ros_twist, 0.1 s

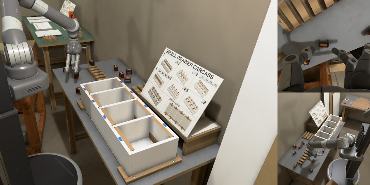R 495 189 98, -2 -2 -100, -74 -68 3, 54, tips 0 -40 176, 30 124 157, 0 37 178, -30 122 160. Base. Camera -378 -1221 835, 64 58 -50, 69 -72 5

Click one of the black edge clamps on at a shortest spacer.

twist: {linear: {x: 0.000, y: 0.003, z: -0.092}, angular: {x: 0.00, y: 0.00, z: 0.00}}
gripper: {position: 0.054}
thumb: {thumb_x: 0.000, thumb_y: 0.000, thumb_z: 0.000}
index: {index_x: 0.000, index_y: 0.000, index_z: 0.000}
middle: {middle_x: 0.000, middle_y: 0.000, middle_z: 0.000}
ring: {ring_x: 0.000, ring_y: 0.000, ring_z: 0.000}
cmd_vel: {linear: {x: 0.000, y: 0.000}, angular: {z: 0.00}}
